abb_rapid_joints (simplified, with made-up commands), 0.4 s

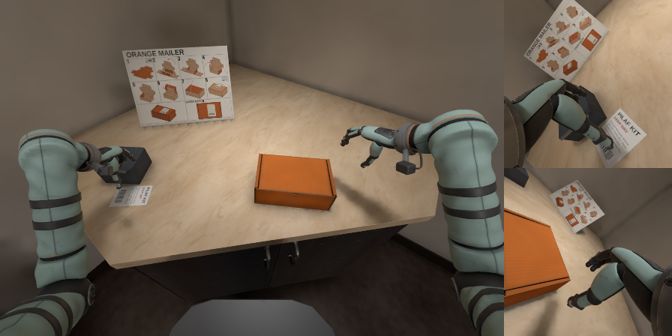R joints 25 40 8 119 88 -103 30, 480 -272 172, 22 13 -97, 84 48 25, 63, tips 12 1 105, 17 77 105, 3 77 105. L joints 23 25 19 116 70 -124 42, 473 364 107, 5 -1 -100, -100 2 -5, 60, tips 13 10 103, 13 -88 104, 5 -37 62. Torso joints 314. Base. Head 0 45. Camera 104 0 532, 67 0 -74, 0 -100 0
T_ROB_R: MoveAbsJ [25.1,39.7,8.5,119.1,88.4,-102.7,29.8], v10, fine, tool0;
T_ROB_R: g_MoveTo 62.9;
T_ROB_R: Set_thumb [12.5,1.5,104.6];
T_ROB_R: Set_index [17.3,76.8,105.3];
T_ROB_R: Set_middle [3.2,77.2,105.2];
T_ROB_L: MoveAbsJ [22.6,24.9,19.4,115.6,70.5,-124.0,42.5], v10, fine, tool0;
T_ROB_L: g_MoveTo 60.4;
T_ROB_L: Set_thumb [13.1,10.5,103.3];
T_ROB_L: Set_index [13.0,-88.4,103.9];
T_ROB_L: Set_middle [4.9,-36.6,62.2];
Set_torso [314.3];
Set_base [0.0,0.0,0.0];
Set_head [0.1,44.7];

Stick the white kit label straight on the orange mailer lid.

T_ROB_R: MoveAbsJ [25.0,39.6,8.5,119.1,88.4,-102.6,29.7], v10, fine, tool0;
T_ROB_R: Set_thumb [12.4,1.6,104.6];
T_ROB_R: Set_index [16.5,76.5,106.0];
T_ROB_R: Set_middle [3.9,77.5,105.3];
T_ROB_L: MoveAbsJ [31.3,27.8,18.5,96.8,65.4,-114.7,31.2], v200, fine, tool0;
T_ROB_L: g_MoveTo 60.3;
T_ROB_L: Set_thumb [12.2,10.8,103.7];
T_ROB_L: Set_index [13.2,-88.5,104.1];
T_ROB_L: Set_middle [4.9,-36.6,62.3];
